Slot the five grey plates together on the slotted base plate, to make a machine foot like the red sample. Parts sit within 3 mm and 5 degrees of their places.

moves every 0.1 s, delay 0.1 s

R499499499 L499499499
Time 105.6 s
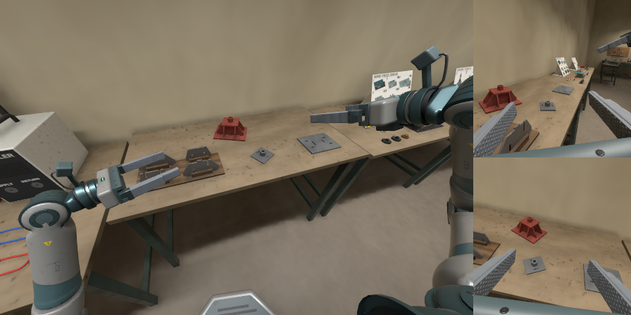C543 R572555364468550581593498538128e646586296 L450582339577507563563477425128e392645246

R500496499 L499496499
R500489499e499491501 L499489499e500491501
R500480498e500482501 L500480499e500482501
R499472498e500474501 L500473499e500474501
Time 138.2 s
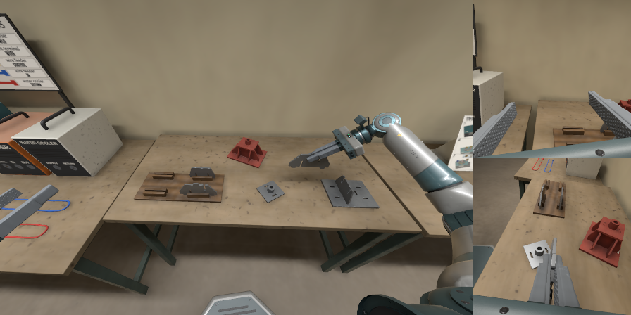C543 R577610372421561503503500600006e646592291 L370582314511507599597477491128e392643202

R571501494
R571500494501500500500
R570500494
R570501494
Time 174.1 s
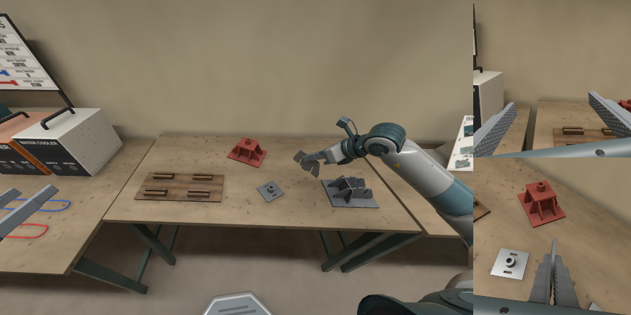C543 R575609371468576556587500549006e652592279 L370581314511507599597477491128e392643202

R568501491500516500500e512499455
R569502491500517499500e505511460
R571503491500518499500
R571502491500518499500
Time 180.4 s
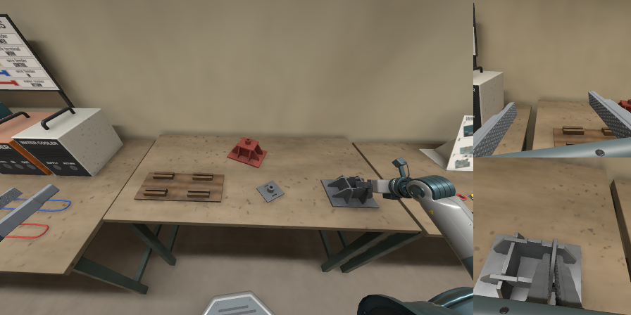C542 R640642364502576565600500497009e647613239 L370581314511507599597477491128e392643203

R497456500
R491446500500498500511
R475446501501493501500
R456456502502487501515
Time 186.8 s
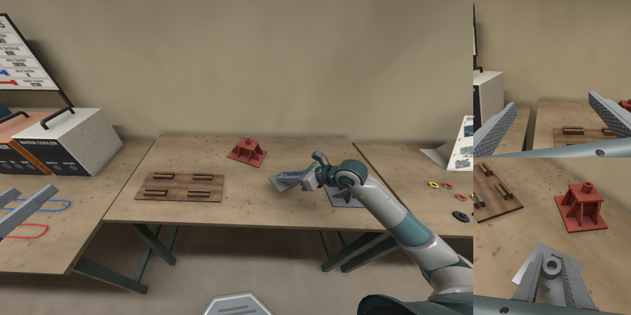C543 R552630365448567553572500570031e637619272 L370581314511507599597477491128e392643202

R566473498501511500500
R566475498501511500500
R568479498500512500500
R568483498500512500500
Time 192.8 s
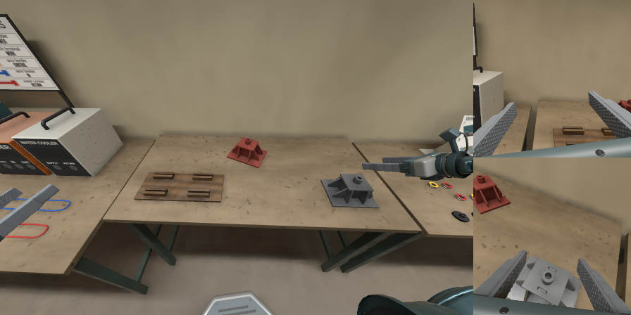C542 R632604360478568570595500530090e655599239 L370581314511507599597477491128e392643203

hold
hold
hold
hold
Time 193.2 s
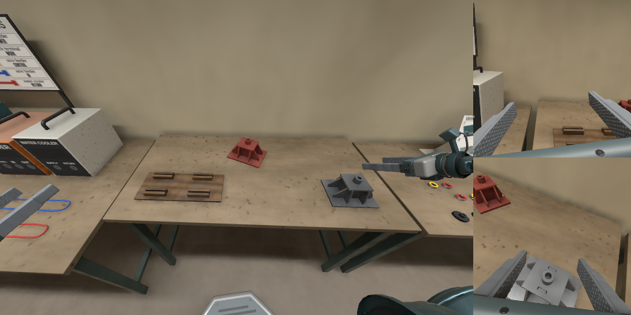C542 R632604360478568570595500530090e655599239 L370581314511507599597477491128e392643203

done
